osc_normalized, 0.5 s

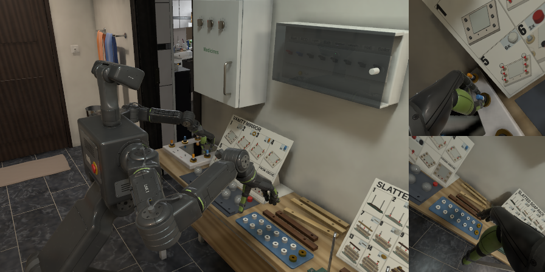R 321 -442 207, -1 0 -100, 100 -1 -1, 96, tips 15 -12 123, 21 106 124, 4 106 125, -13 107 122, -28 104 102. L 598 237 65, 1 -1 -100, -100 9 -1, 5, tips 15 -32 124, 16 -59 126, 7 -45 63, -10 -42 57, -22 -41 52. Base. Camera -329 -1118 831, 51 77 -38, 83 -56 0

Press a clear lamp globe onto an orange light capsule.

[0.000, 0.000, 0.000, 0.000, 0.000, 0.000, -1.00, 0.000, 0.000, 0.000, 0.000, 0.000, 0.000, 0.000, 0.000, 0.000, 0.000, 0.000, 0.000, 0.000, 0.000, 0.000, -0.001, -0.002, 0.070, 0.008, 0.012, -0.001, 0.82, -0.001, 0.004, 0.000, -0.003, -0.021, 0.000, 0.001, 0.004, 0.042, 0.001, 0.010, 0.043, -0.004, 0.004, 0.023, 0.000, 0.000, 0.000]
